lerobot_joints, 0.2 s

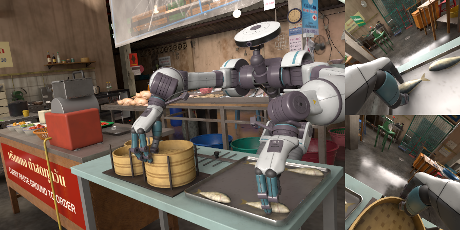R joints 129 7 -93 50 67 -63 50, 1044 60 112, 2 2 -100, 100 -1 2, 0, tips 22 49 153, 31 67 154, 5 67 154. L joints 116 50 -81 70 64 -58 35, 972 437 25, 0 0 -100, -99 -16 0, 20, tips 21 -29 153, 22 -87 155, 9 -54 93. Torso joints 291. Base. Camera 1598 749 379, -69 -71 -15, -70 71 -11
{"right_j1.pos": 129.2, "right_j2.pos": 7.3, "right_j3.pos": -93.0, "right_j4.pos": 50.0, "right_j5.pos": 66.7, "right_j6.pos": -63.1, "right_j7.pos": 50.3, "right_grip.pos": 0, "right_thumb_x.pos": 21.5, "right_thumb_y.pos": 49.1, "right_thumb_z.pos": 152.6, "right_index_x.pos": 30.6, "right_index_y.pos": 67.3, "right_index_z.pos": 154.0, "right_middle_x.pos": 5.3, "right_middle_y.pos": 67.4, "right_middle_z.pos": 154.0, "left_j1.pos": 116.5, "left_j2.pos": 50.2, "left_j3.pos": -80.9, "left_j4.pos": 70.3, "left_j5.pos": 64.1, "left_j6.pos": -58.1, "left_j7.pos": 34.6, "left_grip.pos": 17, "left_thumb_x.pos": 21.5, "left_thumb_y.pos": -29.5, "left_thumb_z.pos": 153.1, "left_index_x.pos": 22.5, "left_index_y.pos": -86.5, "left_index_z.pos": 154.6, "left_middle_x.pos": 8.9, "left_middle_y.pos": -54.3, "left_middle_z.pos": 92.6, "t1.pos": 291.3, "forward.pos": 0.0, "left.pos": 0.0, "turn_left.pos": 0.0}

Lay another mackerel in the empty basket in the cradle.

{"right_j1.pos": 129.2, "right_j2.pos": 7.1, "right_j3.pos": -92.9, "right_j4.pos": 49.7, "right_j5.pos": 66.8, "right_j6.pos": -63.1, "right_j7.pos": 50.2, "right_grip.pos": 0, "right_thumb_x.pos": 21.0, "right_thumb_y.pos": 48.5, "right_thumb_z.pos": 152.7, "right_index_x.pos": 30.6, "right_index_y.pos": 67.4, "right_index_z.pos": 154.0, "right_middle_x.pos": 5.3, "right_middle_y.pos": 67.4, "right_middle_z.pos": 154.0, "left_j1.pos": 116.4, "left_j2.pos": 50.0, "left_j3.pos": -81.0, "left_j4.pos": 70.1, "left_j5.pos": 64.3, "left_j6.pos": -58.2, "left_j7.pos": 34.3, "left_grip.pos": 3, "left_thumb_x.pos": 21.5, "left_thumb_y.pos": -34.4, "left_thumb_z.pos": 153.1, "left_index_x.pos": 23.0, "left_index_y.pos": -82.0, "left_index_z.pos": 154.7, "left_middle_x.pos": 8.9, "left_middle_y.pos": -54.2, "left_middle_z.pos": 92.6, "t1.pos": 291.2, "forward.pos": 0.0, "left.pos": 0.0, "turn_left.pos": 0.0}
